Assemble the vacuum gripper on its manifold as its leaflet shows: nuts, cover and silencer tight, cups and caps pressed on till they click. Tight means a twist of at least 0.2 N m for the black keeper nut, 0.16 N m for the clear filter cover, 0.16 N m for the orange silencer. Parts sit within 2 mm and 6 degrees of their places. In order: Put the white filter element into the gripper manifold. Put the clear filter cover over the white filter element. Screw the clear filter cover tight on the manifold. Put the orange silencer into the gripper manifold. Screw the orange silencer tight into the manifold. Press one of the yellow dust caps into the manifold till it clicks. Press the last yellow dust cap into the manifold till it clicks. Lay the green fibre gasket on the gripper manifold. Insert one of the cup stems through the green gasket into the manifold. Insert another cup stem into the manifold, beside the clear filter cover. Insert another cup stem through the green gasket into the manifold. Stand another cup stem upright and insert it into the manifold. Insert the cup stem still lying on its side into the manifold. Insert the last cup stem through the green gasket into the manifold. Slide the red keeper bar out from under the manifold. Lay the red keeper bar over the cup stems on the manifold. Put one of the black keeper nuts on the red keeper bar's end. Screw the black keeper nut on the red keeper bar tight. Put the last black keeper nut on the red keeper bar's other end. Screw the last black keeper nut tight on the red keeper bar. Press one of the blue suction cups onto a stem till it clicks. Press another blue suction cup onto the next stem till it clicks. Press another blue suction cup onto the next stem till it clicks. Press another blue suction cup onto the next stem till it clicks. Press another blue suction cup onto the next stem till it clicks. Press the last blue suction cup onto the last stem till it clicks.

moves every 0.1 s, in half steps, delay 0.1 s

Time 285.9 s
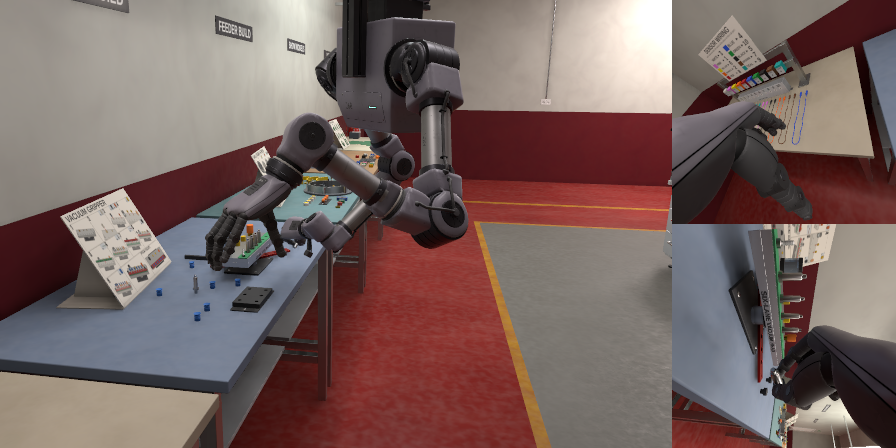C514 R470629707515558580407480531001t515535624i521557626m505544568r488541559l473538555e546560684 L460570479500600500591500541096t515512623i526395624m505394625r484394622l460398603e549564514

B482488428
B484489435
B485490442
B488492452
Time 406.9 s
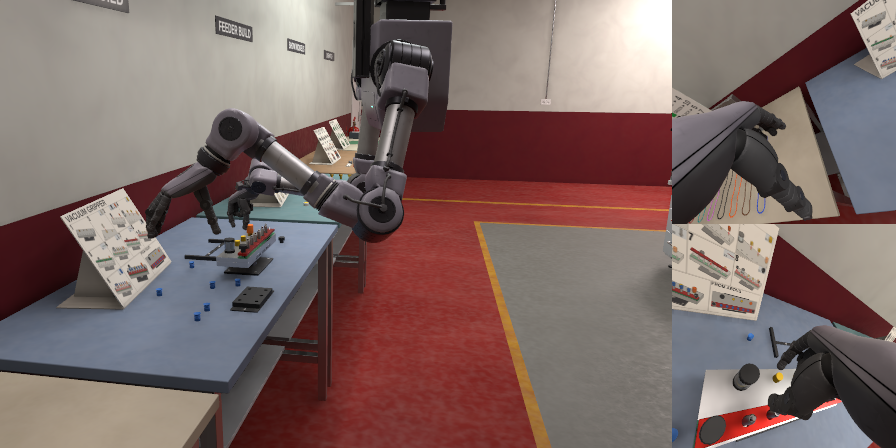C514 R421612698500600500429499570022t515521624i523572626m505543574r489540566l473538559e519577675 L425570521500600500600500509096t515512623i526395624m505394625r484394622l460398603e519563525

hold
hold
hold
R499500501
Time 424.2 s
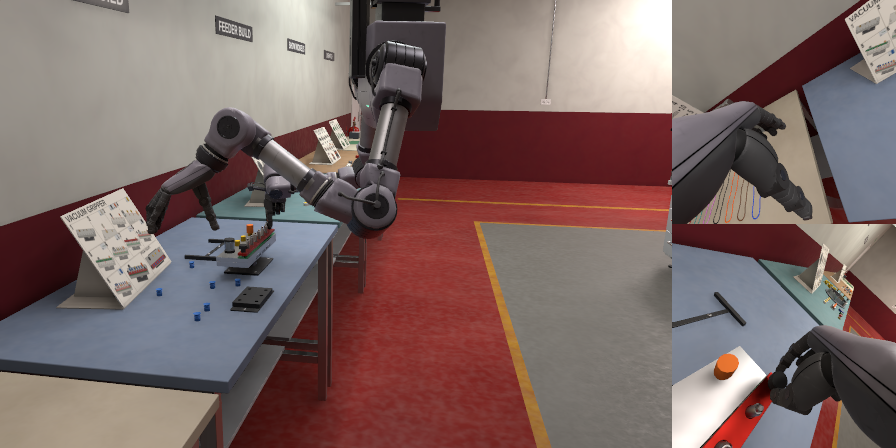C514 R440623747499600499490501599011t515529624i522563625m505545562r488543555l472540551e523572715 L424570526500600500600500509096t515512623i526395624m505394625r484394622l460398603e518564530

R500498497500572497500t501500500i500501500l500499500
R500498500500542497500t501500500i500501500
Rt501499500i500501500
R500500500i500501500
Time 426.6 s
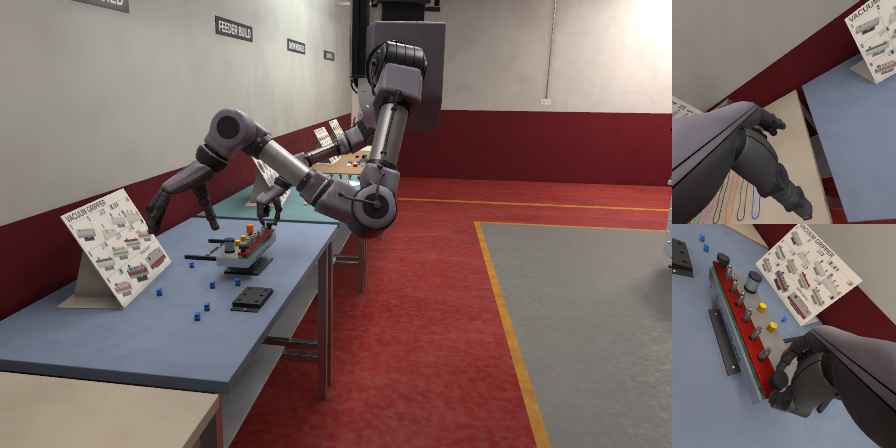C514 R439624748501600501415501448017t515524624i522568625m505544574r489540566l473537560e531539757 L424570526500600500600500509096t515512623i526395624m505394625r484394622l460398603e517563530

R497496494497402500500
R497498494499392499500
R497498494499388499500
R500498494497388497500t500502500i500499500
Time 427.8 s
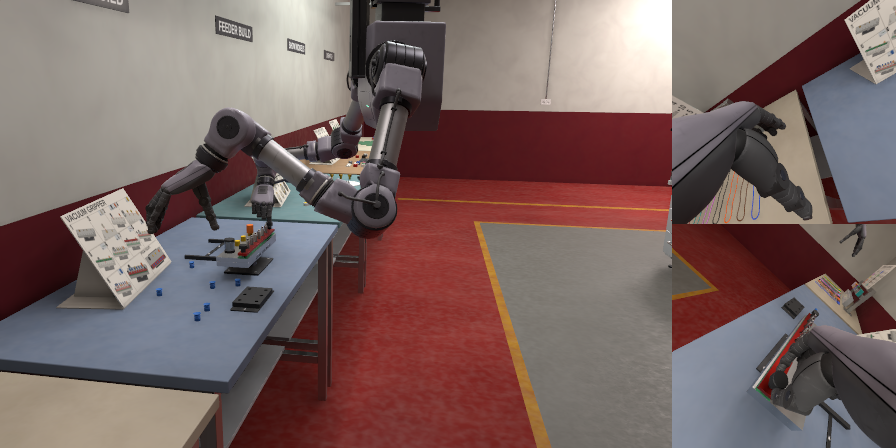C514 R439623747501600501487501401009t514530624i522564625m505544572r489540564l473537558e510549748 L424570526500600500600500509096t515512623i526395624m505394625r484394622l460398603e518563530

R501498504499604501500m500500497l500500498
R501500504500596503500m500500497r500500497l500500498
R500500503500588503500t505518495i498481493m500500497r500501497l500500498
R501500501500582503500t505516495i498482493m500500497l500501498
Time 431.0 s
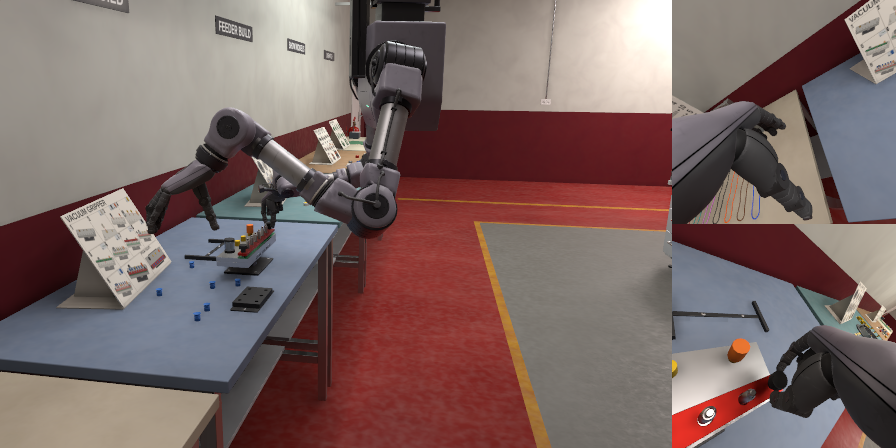C514 R440623748501600500443501582016t514525624i522567625m505544571r489540563l473538557e536566726 L424570526500600500600500509096t515512623i526395624m505394625r484394622l460398603e518563530

R496498498497390503500m500500502l500500502
R497498500497398503500r500500501
R496498501499404501500m500500501
R497498500499412501500
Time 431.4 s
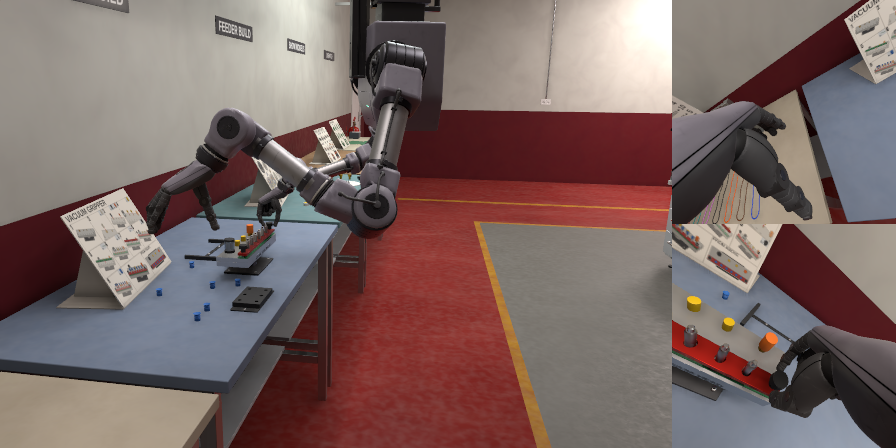C514 R440623748501600501402501519016t515525624i522567625m505544574r489540566l473537559e541551745 L424570526500600500600500509096t515512623i526395624m505394625r484394622l460398603e518563530

R497498500497418500500
R499500501497420500500
R497498500499418499500
R496496498499416499500
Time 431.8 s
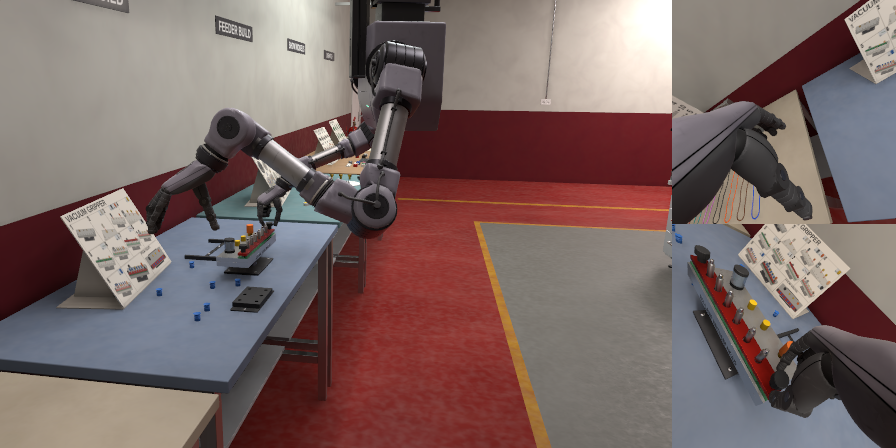C514 R439624748500600501408501461016t515525624i522568625m505544574r489540566l473538559e534540755 L424570526500600500600500509096t515512623i526395624m505394625r484394622l460398603e518563530

R496496496497410500500
R499498496497402500500
R499498496497392500500
R497496494497388497500
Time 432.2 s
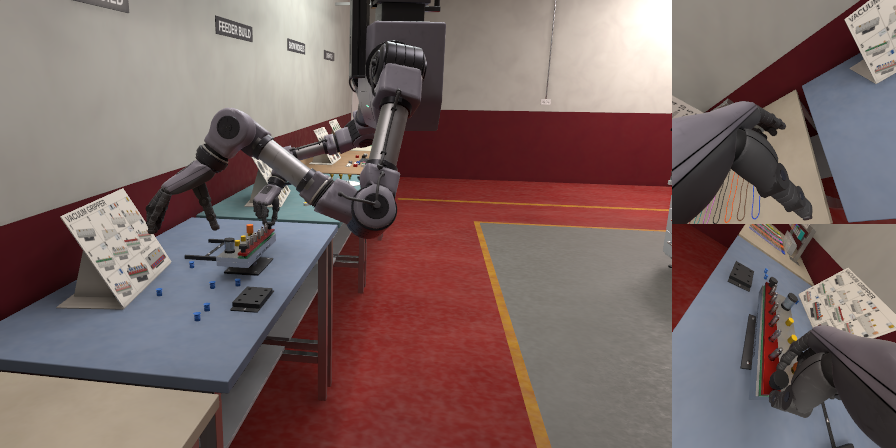C514 R439624748499600501449501414016t515525624i522568625m505544574r489540566l473538559e521542754 L424570526500600500600500509096t515512623i526395624m505394625r484394622l460398603e517564530

R499498493499388496500t500501500
R500498494500406497500t500505500i500496500
R502498496500432497500
R501498499500484497500t500504500i500496500
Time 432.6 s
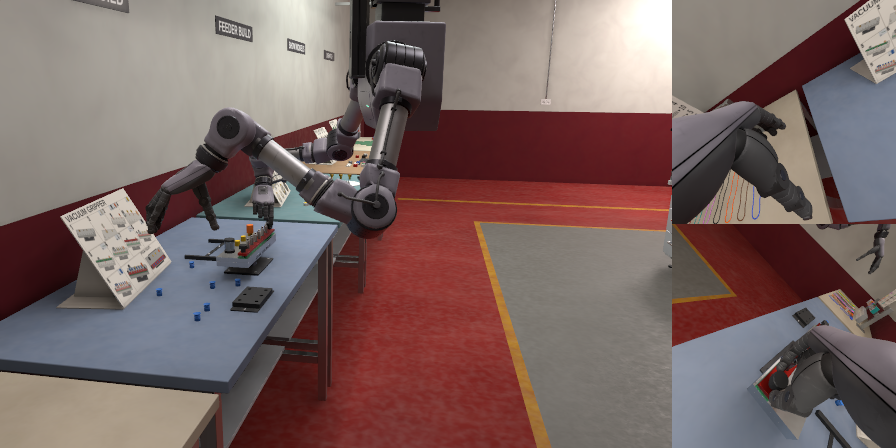C514 R439624747499600500514500401015t515526624i522568625m505544574r489540566l473538559e502552742 L423570526500600500600500509096t515512623i526395624m505394625r484394622l460398603e517564530

R500500500500534497500t500503499
R500500503501578499500t500512497i499490497m500500498r500500498l500500498
R500500503500602500500t502520494i499483494m500500497r500500497
R501500504500612500500t503520493i499481492m500500497l500500497
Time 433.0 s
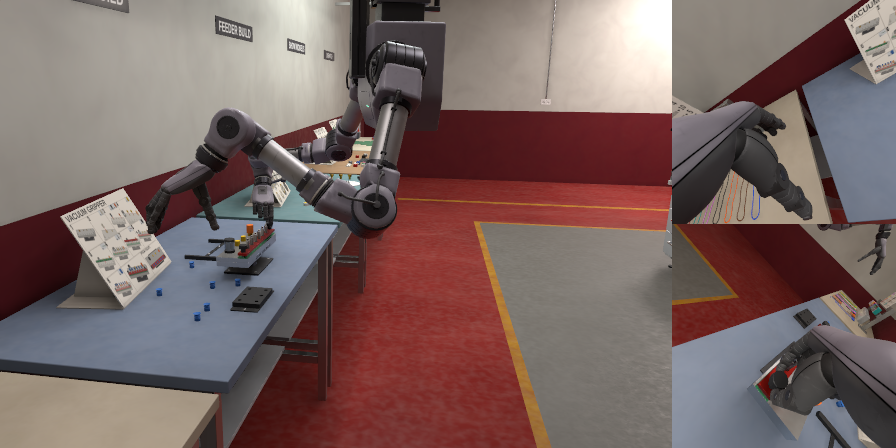C514 R439623747500600501507501400011t514529624i522564625m505544574r489540565l473538559e505551744 L423570526500600500600500509096t515512623i526395624m505394625r484394622l460398603e518563530

R501498504499610501500t504521493i498480492m500500497r500500497
R503498503499606501500t505520494m500500497r500500497l500500498
R503500503499594501500m500500497l500500498
R500500503500588503500t506519494m500500497r500500497l500500498
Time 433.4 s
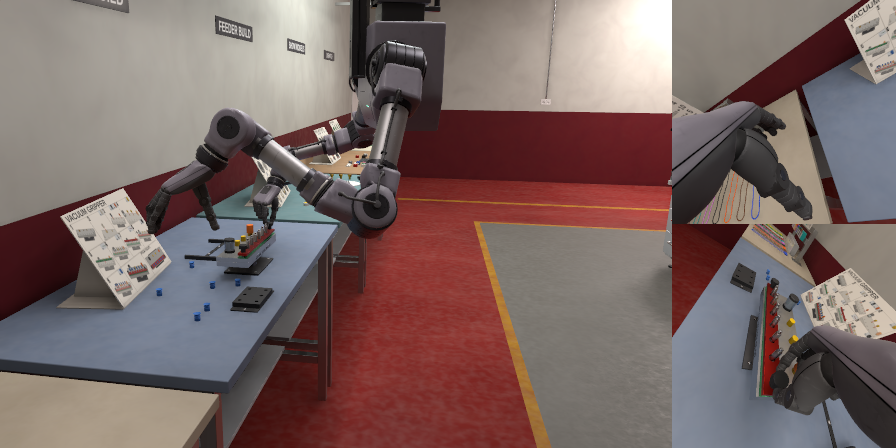C514 R439624748501600501436502423008t512531624i522564625m505544570r489540561l473538556e524541756 L424570526500600500600500509096t515512623i526395624m505394625r484394622l460398603e518563530

R501500501500582503500
R501498501500580503500i498481493m500500497r500501497l500501498
R501498501500582503500
R503498500500586503500t505518494m500500497r500501498l500501498
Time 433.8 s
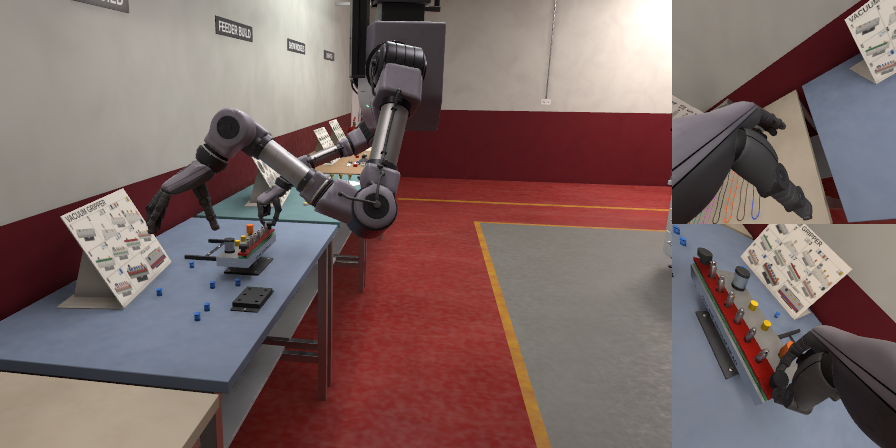C514 R439624748501600500404501472008t513531624i522564625m505544567r489540558l473538554e536541754 L424570526500600500600500509096t515512623i526395624m505394625r484394622l460398603e518563530

R503500500501590501500
R501500501503600500500i499481493m500501498r500501499l500501498
R503500500503610500500t506517495r500502499
R503500500503614500500i498482494l500501499
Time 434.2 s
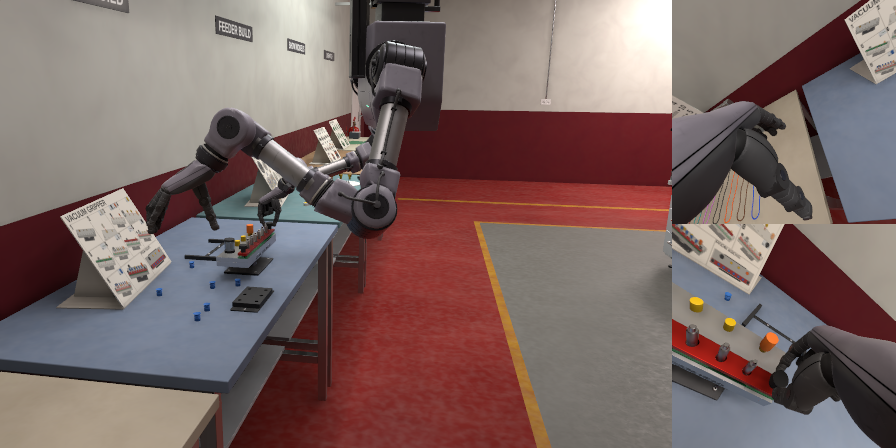C514 R440624748501600499406501535009t514531624i522564625m505544564r488542556l473539552e542554742 L424570526500600500600500509096t515512623i526395624m505394625r484394622l460398603e518563530

R503500500503616500500t505517495
R501500499503616500500
R501500499501616499500
R500500497501616499500t504516495i499485494
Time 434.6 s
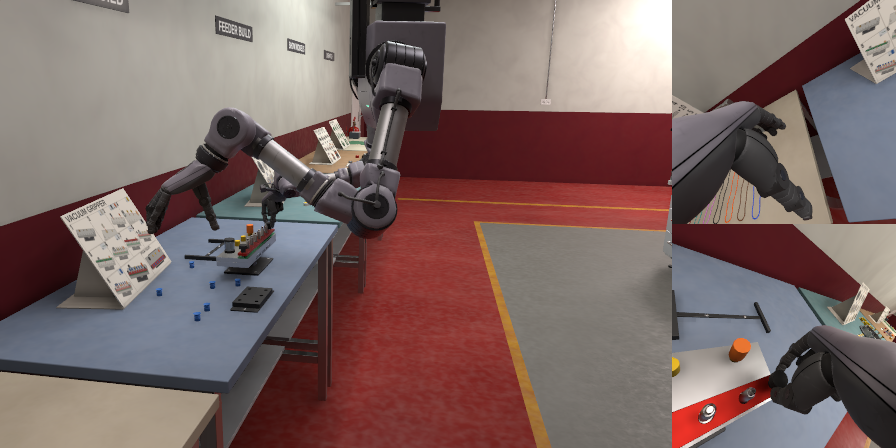C514 R440624748499600499459501591010t515530624i522563625m505545563r488543556l472540551e533569722 L424570526500600500600500509096t515512623i526395624m505394625r484394622l460398603e518563530

R500500497501612499500t503512497i499489496
R500498497503592497500t501504499i500497499
R501498499502572496500t501500500i500501500
R501498499500540497500t501500500
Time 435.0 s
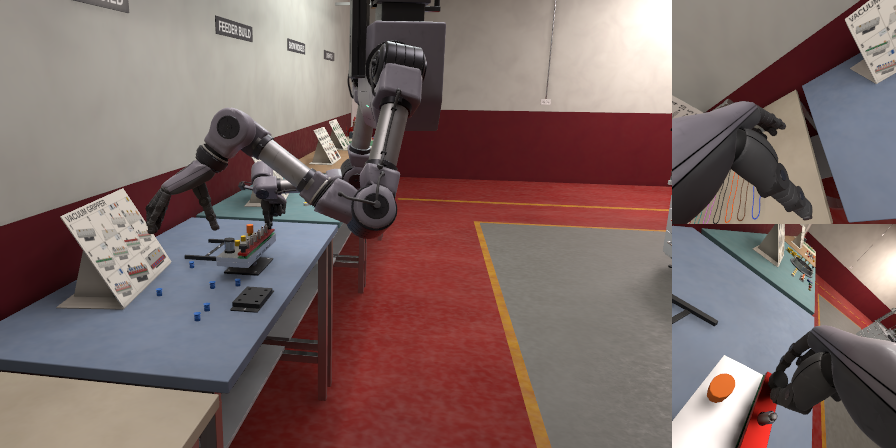C514 R440624747499600499527501596010t515529624i522563625m505545563r488543556l472540551e514573711 L424570526500600500600500509096t515512623i526395624m505394625r484394622l460398603e518564530

Rt501500500i500501500
Rt501500500i500501500
Rt500498499i500503500
R499500501500498500500t500497499
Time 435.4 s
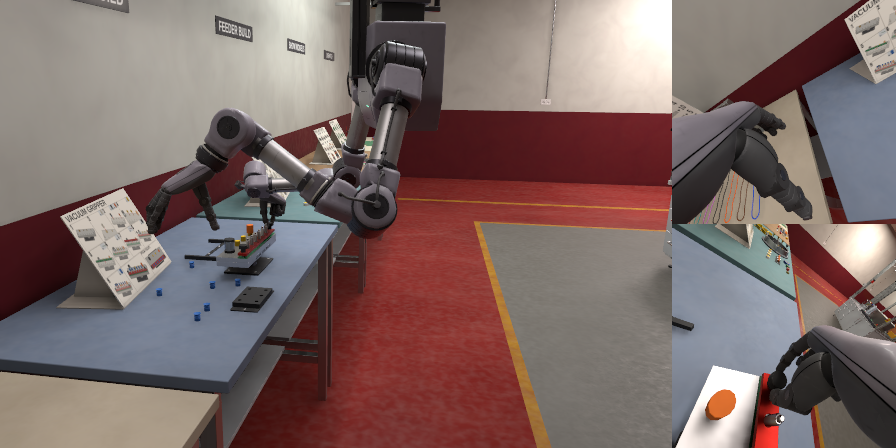C514 R441623747500600500549500587013t515527625i522566625m505545563r488543556l472540551e509572711 L424570526500600500600500509096t515512623i526395624m505394625r484394622l460398603e518563530

R500500503500476500500
R500500503500450500500m500499503r500499502l500499502
R503502503500420500500m500499506r500499505l500499504
R500502503500400500500t500500501r500499505l501498505
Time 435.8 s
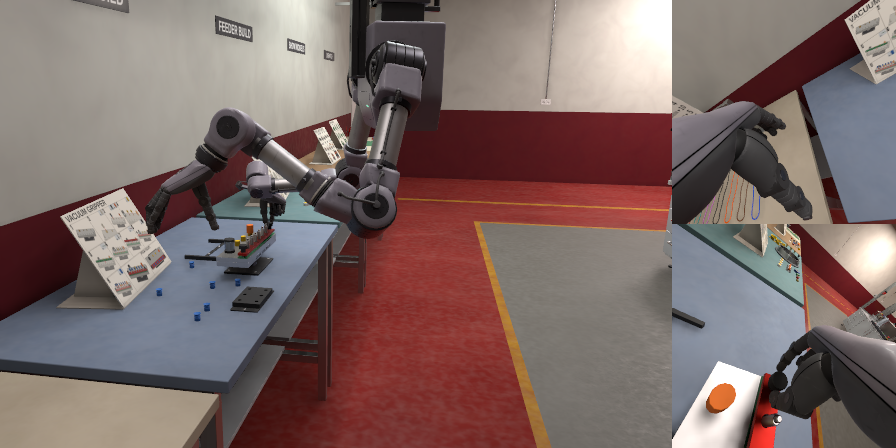C514 R440623747500600500540500592017t515525624i522568625m505545563r488543556l472540551e513573711 L423570526500600500600500509096t515512623i526395624m505394625r484394622l460398603e517563530

R500500503500388500500m500500506r500499505l500498505
R500498503500386503500m500500506r500499505l500499504
R497498503500384503500r500499504l500500503
R499500501499386501500r500499503
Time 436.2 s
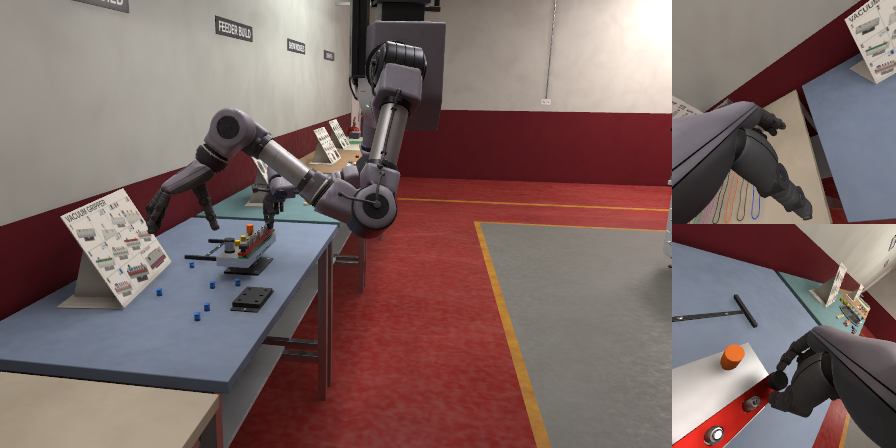C514 R440624748501600500462500592017t515524625i522568625m505544571r489541562l473537557e532569721 L424570526500600500600500509096t515512623i526395624m505394625r484394622l460398603e518563530

R496500501499384501500r500499502l500500501
R497498500499388501500
R497498500499394501500
R497498500496406501500
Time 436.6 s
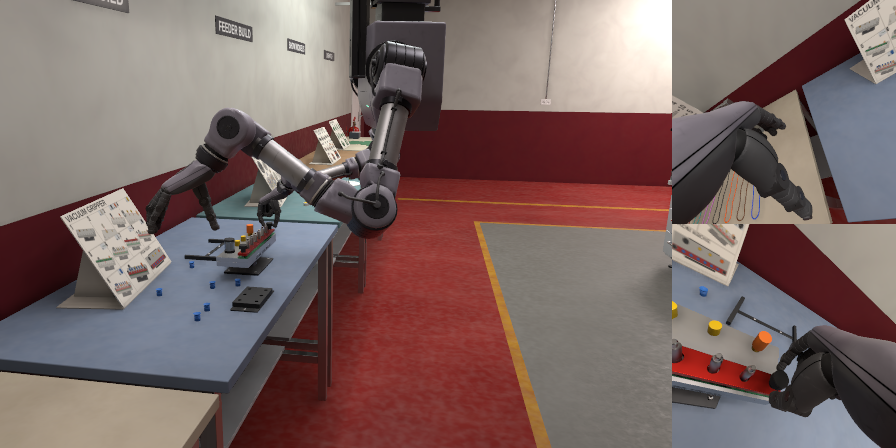C514 R440624748501600501407500536017t515524625i522568625m505544574r489540566l473537559e542555740 L424570526500600500600500509096t515512623i526395624m505394625r484394622l460398603e518563530

R496498501496412501500
R497498503497416500500
R497498500499420499500
R497498500499420499500
